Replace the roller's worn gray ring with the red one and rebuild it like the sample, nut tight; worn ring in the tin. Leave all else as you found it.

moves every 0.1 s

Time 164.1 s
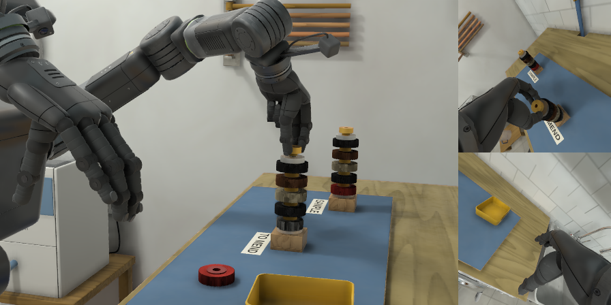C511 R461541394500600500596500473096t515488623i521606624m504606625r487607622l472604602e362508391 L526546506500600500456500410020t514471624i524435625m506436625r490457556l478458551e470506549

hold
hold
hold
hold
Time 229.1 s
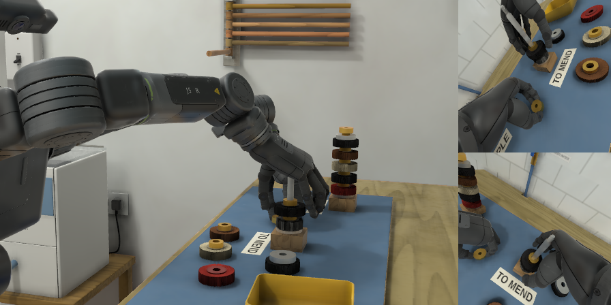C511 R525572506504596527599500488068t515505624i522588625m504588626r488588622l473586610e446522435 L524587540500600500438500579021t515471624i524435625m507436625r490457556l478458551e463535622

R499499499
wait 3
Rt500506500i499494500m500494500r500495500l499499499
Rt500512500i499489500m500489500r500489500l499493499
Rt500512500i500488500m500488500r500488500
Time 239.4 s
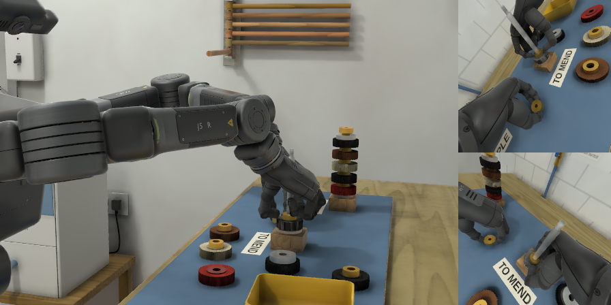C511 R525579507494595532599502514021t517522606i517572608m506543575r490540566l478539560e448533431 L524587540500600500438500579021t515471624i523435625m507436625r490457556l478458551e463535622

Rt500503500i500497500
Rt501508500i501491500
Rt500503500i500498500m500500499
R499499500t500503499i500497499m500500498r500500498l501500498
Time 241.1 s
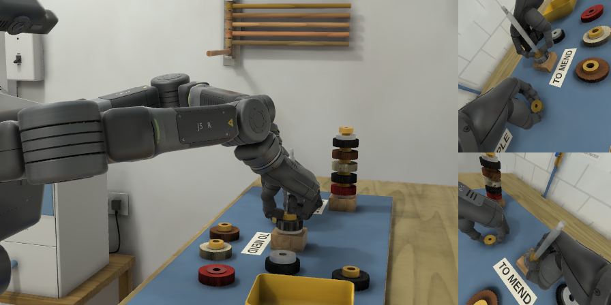C511 R525579507494595532599502514008t518530606i518564608m506543567r491540559l479539553e448533431 L524587540500600500438500579021t515471624i523435625m507436625r490457556l478458551e463535622

hold
hold
Rm500501498r499501499l500501499
hold
R499498499
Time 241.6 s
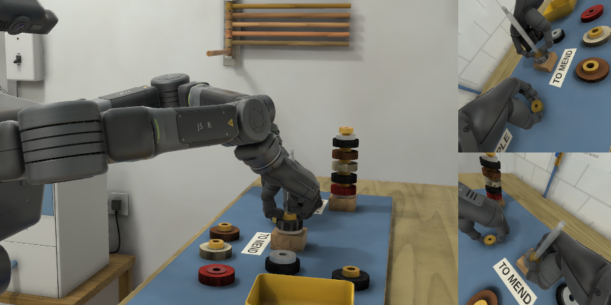C511 R525579507494595532599502514009t518530606i518564608m506544563r490541557l478541551e448533431 L524587540500600500438500579021t515471624i523435625m507436625r490457556l478458551e463535622

R499494499m500501499r500502499l500501499
R499484499
R499473500
R498463500
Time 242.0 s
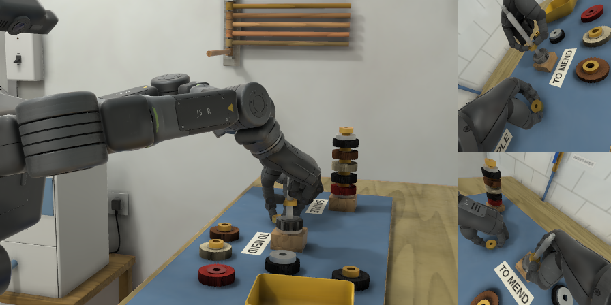C511 R525571507494595532599502514009t518530606i518564608m506545563r490543556l478542551e448531431 L524587540500600500438500579021t515471624i523435625m507436625r490457556l478458551e463535622

R498458499e497481507
R499456499e497479510
R499454499
R499455499
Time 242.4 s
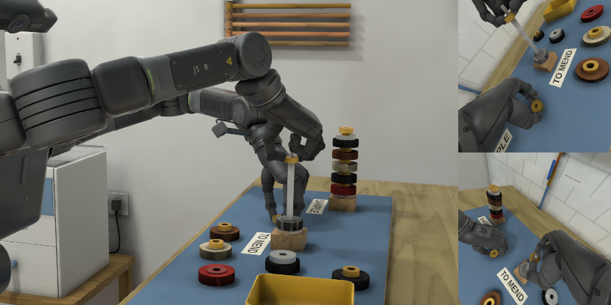C511 R525552507494595532599502514009t518530606i518564608m506545562r490543556l478542551e446522435 L524587540500600500438500579021t515471624i523435625m507436625r490457556l478458551e463534622

R497458497
R490463488
R482471476e486486481
R476484464e481491466
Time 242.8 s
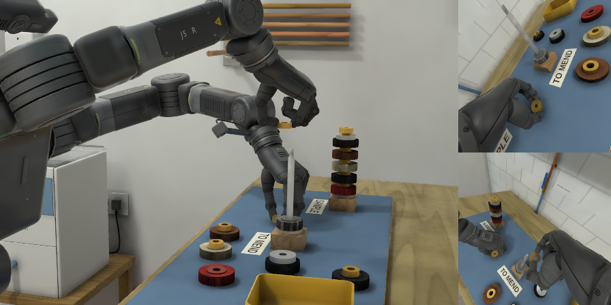C511 R520538500494595532599502514009t518530606i518564608m506545562r490543556l478542551e443516433 L524587540500600500438500579021t515471624i524435625m507436625r490457556l478458551e463535622

R471494458
R469499457500500500500
R469500457
R470503458500500500500e472507461
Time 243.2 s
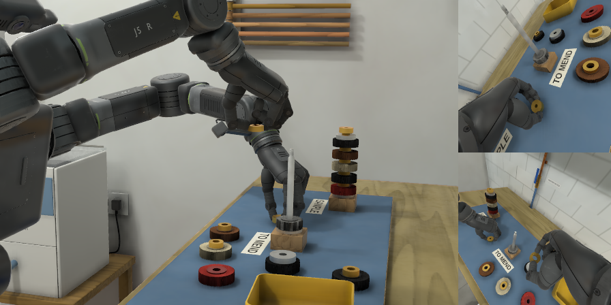C511 R507538481495595532599501514009t518530606i518564608m506545562r490543556l478542551e432517413 L524587540500600500438500579021t515471624i523435625m507436625r490457556l478458551e463535622

R471509459e470511462
R472519462e471515465
R477529468
R484540477500500500500
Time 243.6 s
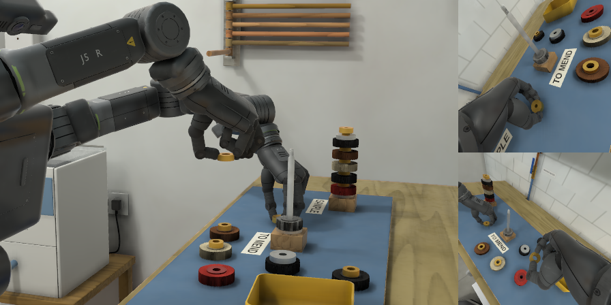C511 R497548466495595532599501513009t518530606i518564608m506545562r490543556l478542551e419523398 L524587540500600500438500579021t515471624i523435625m507436625r490457556l478458551e463535622

R490546486
R495550494e493523488
R498551498e497521492
R499550500e498518494
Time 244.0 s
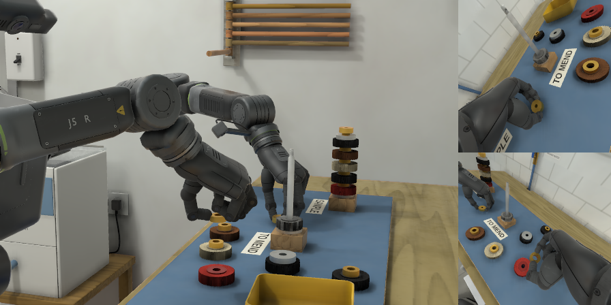C511 R495570463495595532599501514009t518530606i518564608m506545562r490543556l478542551e415533392 L524587540500600500438500579021t515471624i523435625m507436625r490457556l478458551e463535622

R499545500
R499529500
R499513500
R499504500
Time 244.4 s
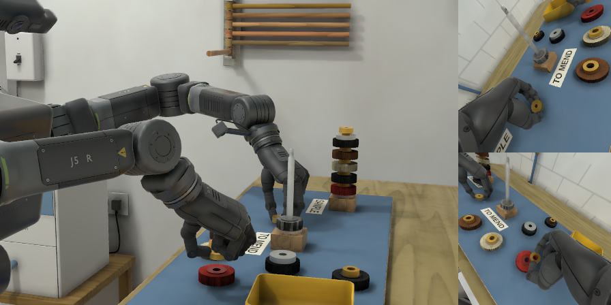C511 R495582463495595532599501514009t518530606i518564608m506545562r490543556l478542551e415538390 L524587540500600500438500579021t515471624i523435625m507436625r490457556l478458551e463535622

R499502500 Lm499505498
hold
R499500500
hold
hold
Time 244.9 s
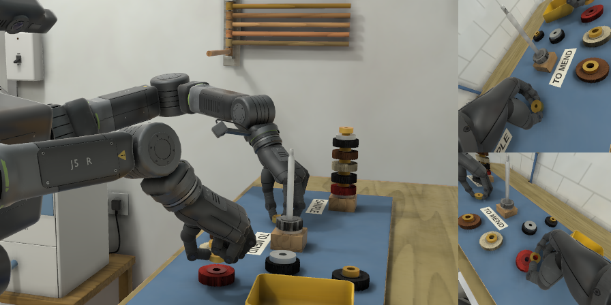C511 R495582463495595532599501513009t518530606i518564608m506545562r490543556l478542551e415539390 L524587540500600500438500579021t514471624i523435625m506436625r490457556l478458551e463535622

R499499500500500499500
hold
hold
R498501504
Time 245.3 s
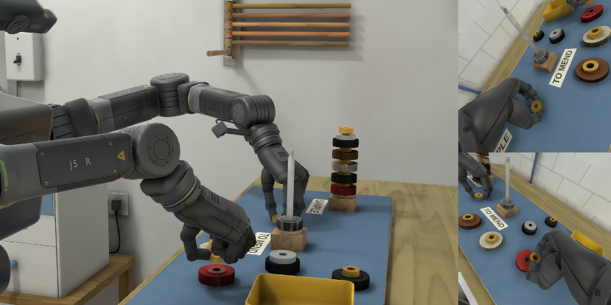C511 R495583463496595532599500513009t518530606i518564608m506545562r490543556l478542551e415539390 L524587540500600500438500579021t514471624i523435625m506436625r490457556l478458551e463535622

R498504507
R498506508
R499506507
R499506505
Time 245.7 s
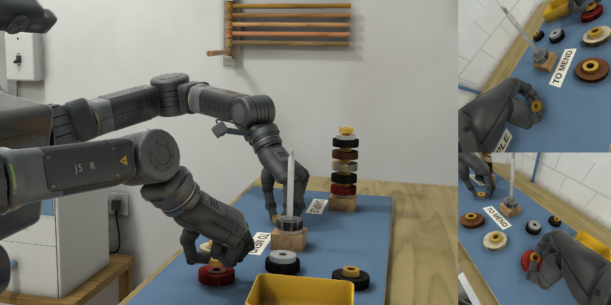C511 R495585467496595532599500514009t518530606i518564608m506545562r490543556l478542551e416540391 L524587540500600500438500579021t514471624i523435625m506436625r490457556l478458551e463535622

R499505502
R499503500
R499502500
hold
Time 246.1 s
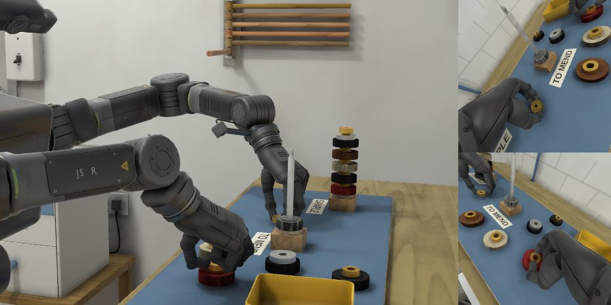C511 R495587467496595532599500513009t518530606i518564608m506545562r490543556l478542551e417541391 L524587540500600500438500579021t514471624i523435625m506436625r490457556l478458551e463535622

hold
hold
Rt500503499i501496499
R499497499t499500500i500499500
R499496499t500499500i500501500
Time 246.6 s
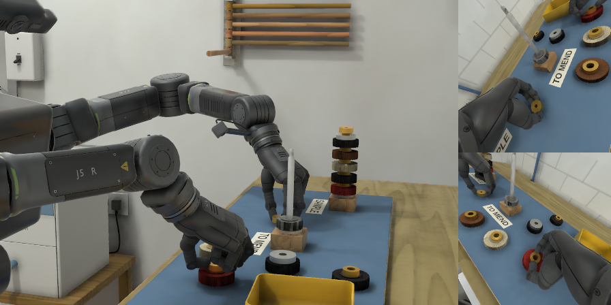C511 R494587467496595532599500514010t517530606i518564608m506545562r490543556l478542551e417541391 L524587540500600500438500579021t514471624i523435625m506436625r490457556l478458551e463535622

R499494500t500498500i500502500
R499491500t500497500i500502500
R499487500t500496500i500504500m500500501r500499501l500500501
R499483500t499494500i499507499m500499505r500498504l500498504
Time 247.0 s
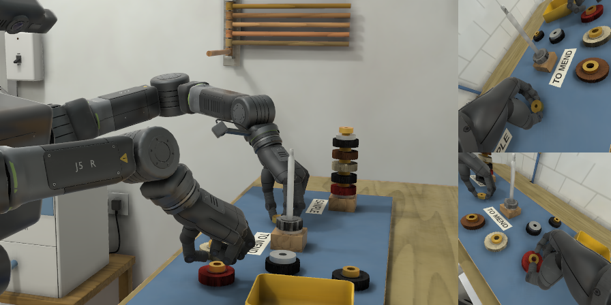C511 R494584467496595532599500513014t517527606i518567608m506545563r490543556l478542551e417539391 L524587540500600500438500579021t514471624i523435625m506436625r490457556l478458551e463535622

R499482500m500498507l501497504
R499488500i499503500m500498508r500499506l500499504
R499494500t500499500m500500506r500499505l501500502
Rm500501504r500499504l500500502e500495501
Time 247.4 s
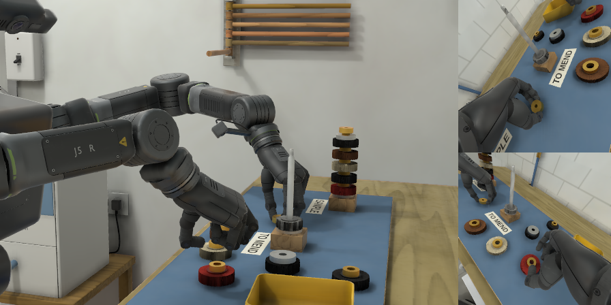C511 R494579467496595532599500513021t516522606i517572608m506543572r490541563l478540556e416538392 L524587540500600500438500579021t514471624i523435625m506436625r490457556l478458551e463535622

Rr500500502
Rr500500502l500500502
Rm500500501r500500502
hold
Rt500498504i500504506m500500505l501500501
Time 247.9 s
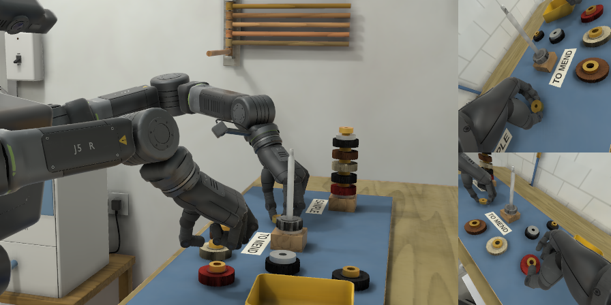C511 R494578467496595532599500513021t517522606i517572608m506544574r490540566l478540558e416536392 L524587540500600500438500579021t514471624i523435625m506436625r490457556l478458551e463535622

Rt501490513i501514514m499504522
Rt502477517i503525516m499523542
Rt499471511i504524509m500554543l500499501
Rt498477504i506517502m501555527
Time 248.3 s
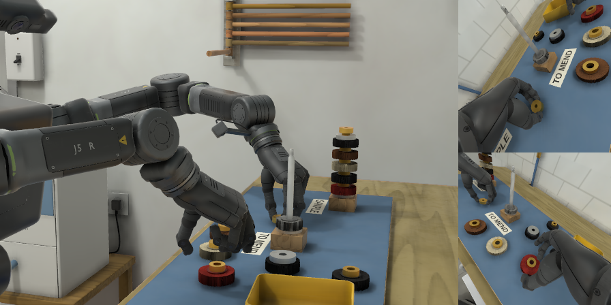C511 R494579467496595532599500513068t518500624i519598625m505567618r490540566l479539559e416536392 L524587540500600500438500579021t514471624i523435625m506436625r490457556l478458551e463535622

Rt497488500i505508499m501536507l500500501
Rm501516499
Rm500506500
Rt500501500i500499500m500499500
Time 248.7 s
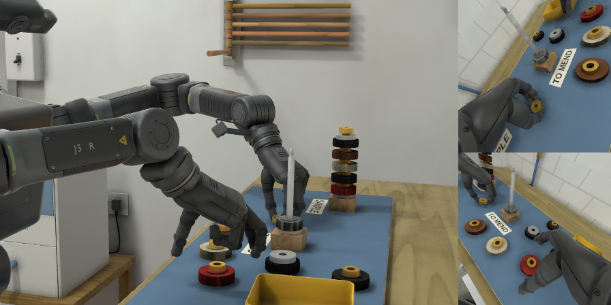C511 R494579467496595532599500513096t515488623i524606624m506605625r490540566l479539560e416536392 L524587540500600500438500579021t514471624i523435625m506436625r490457556l478458551e463535622

R499491500500499500500t500511501i500490501m500491500
R500478500500498500500t500516501i500485501m500488500
R500466500499498500500t500515501i500486501m500488500
R499459500499497500500t500506500i500495500m500489500
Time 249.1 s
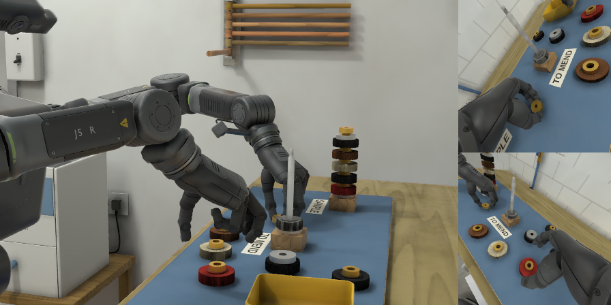C511 R495570467495595532599500516074t515503624i524591625m506593625r490540566l479539560e417533393 L524587540500600500438500579021t514472624i523435625m506436625r490457556l478458551e463535622

R499456500499496500500t500504500i500495500m500495500
R500454500500496500500t500503500i500500499m501500500e503482507
R502455504500496500500t500508500i500498500m500499500r500500499l500500499e505479511
R504456507499496499500t500501500m500499500r499500500l501500500
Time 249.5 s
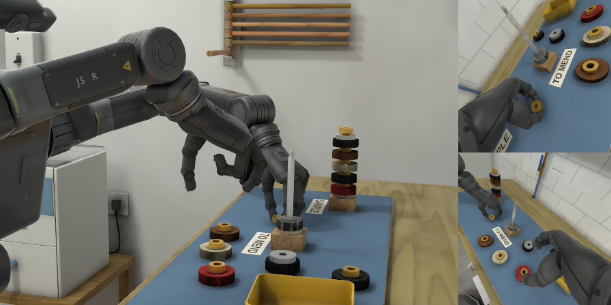C511 R495551468493595531598500521065t515508624i524588625m506589625r490540566l479539559e418525396 L524587540500600500438500579021t514471624i523435625m506436625r490457556l478458551e463534622

R510460515499496499500i500498500m500498500r499500500l501500500
R518465523499495500500r500500501
R524473531499494500500
R528483537499495500500
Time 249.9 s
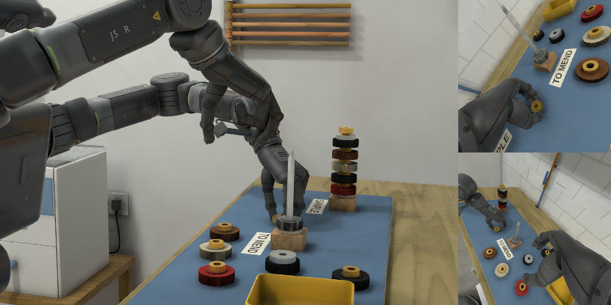C511 R502536477491595529596500529064t515508624i524586625m506587625r490540566l479539559e428518408 L524587540500600500438500579021t514471624i523435625m506436625r490457556l478458551e463534622

R531491540499496499500e531490545
R532497541499496499500e528493547
R533499542499496499500
R532500541500496499500r500500499
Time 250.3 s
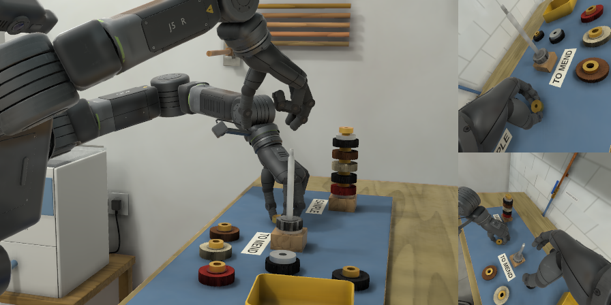C511 R517534495489596526594501535064t515508624i524586625m506587625r490540567l479539560e441516429 L524587540500600500438500579021t514471624i523435625m506436625r490457556l478458551e463535622

R525512533500497499500
R516527521500498499500
R508538509
R502541501500500499500e504518489
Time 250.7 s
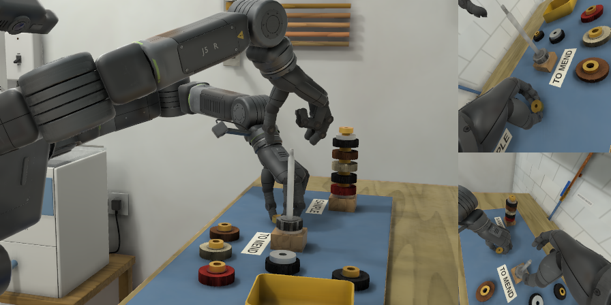C511 R525544506488596525592501539064t515508624i524586625m506587625r490540566l479539559e448522440 L524587540500600500438500579021t515471624i523435625m506436625r490457556l478458551e463535622

R500543499e501517486
R498543499
R498543499
R499543499
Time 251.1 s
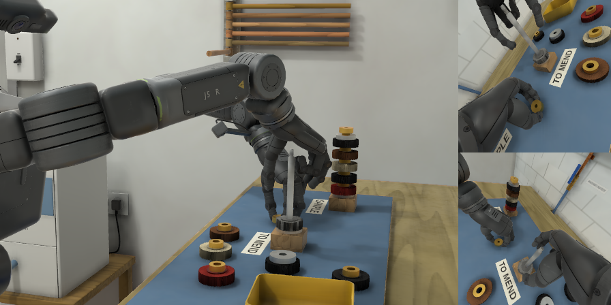C511 R525564506489596525592500539064t515508624i524586625m506587625r490540566l479539559e449530434 L524587540500600500438500579021t515471624i523435625m506436625r490457556l478458551e463535622

R499537500
R499527500
R499517499
R498508499e500502499
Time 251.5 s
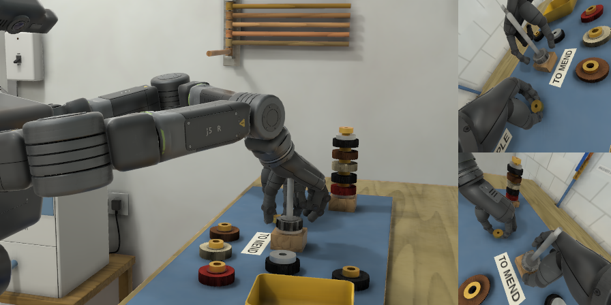C511 R525577506489596525592500539064t515508624i524586625m506587625r490540566l479539559e449537432 L524587540500600500438500579021t515471624i523435625m506436625r490457556l478458551e463535622

R499502499
R499499499
Lt501485496
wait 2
Rt500504500i500496500m500497500
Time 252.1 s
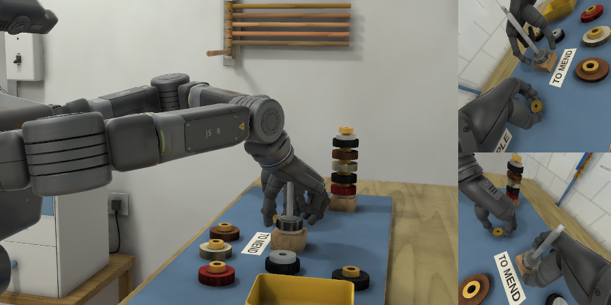C511 R525578506489596525592500539064t515508624i524586625m506587625r490540566l479539559e449536432 L524587540500600500438500579021t514471624i523435625m506436625r490457556l478458551e463535622

Rt500509500i500490500m500491500
Rt500512500i500487500m500488500
Rt500511500i500488500m500488500
Rt500501500i500499500m500499500
